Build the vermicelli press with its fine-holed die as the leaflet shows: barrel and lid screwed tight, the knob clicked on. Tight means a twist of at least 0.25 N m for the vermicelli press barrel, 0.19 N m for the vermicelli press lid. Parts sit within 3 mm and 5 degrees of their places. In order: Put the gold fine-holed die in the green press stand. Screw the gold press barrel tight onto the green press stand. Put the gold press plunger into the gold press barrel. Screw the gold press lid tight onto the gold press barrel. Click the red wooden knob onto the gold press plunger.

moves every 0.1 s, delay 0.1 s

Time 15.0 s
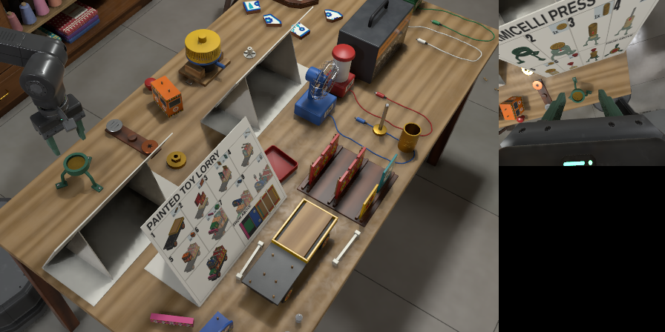C554 R385770461500600500427500431063e302681490

B480445516
B482450514
B485459511
B489471508
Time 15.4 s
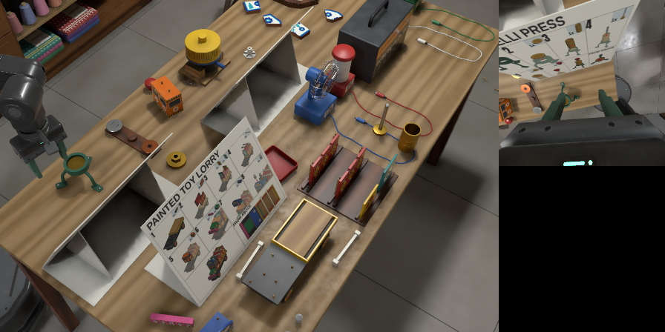C554 R378770445500600500430500428063e294682470

B494484505
B498492504
B499486509
B499472519
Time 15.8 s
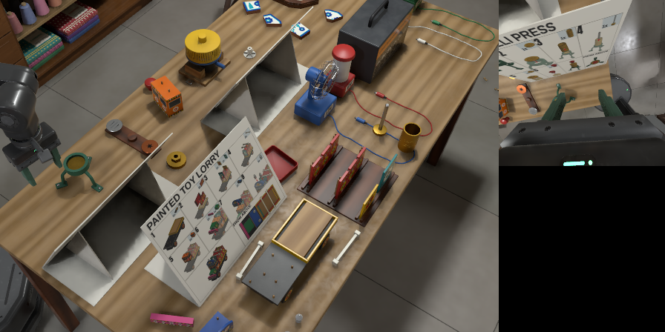C554 R376770442500600500432500427063e291682462

B498457529
B498446535
B498441539
B498442539
